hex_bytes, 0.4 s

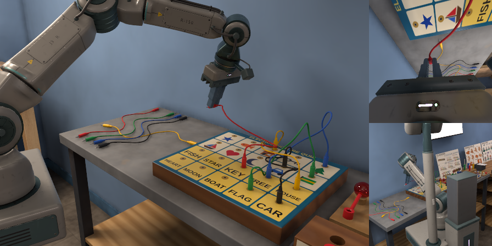R 85 265 908, -22 94 26, -78 0 -63, 10. Base. Camera 1222, 0 34 94, 100 0 0

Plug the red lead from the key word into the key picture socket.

A7B73C4E47CEB5E6BCFFF800800800
